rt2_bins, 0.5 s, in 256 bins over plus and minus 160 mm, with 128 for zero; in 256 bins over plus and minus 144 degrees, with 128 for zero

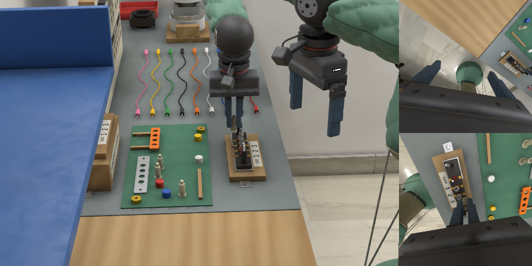R 614 -122 93, 0 0 -100, 92 -39 0, 11. L 630 225 266, 0 0 -100, 0 -100 0, 110. Camera 1233 1107 790, -35 -81 -47, -91 41 -2

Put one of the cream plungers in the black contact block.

0 111 118 126 128 128 128 238 128 127 128 128 128 128 0
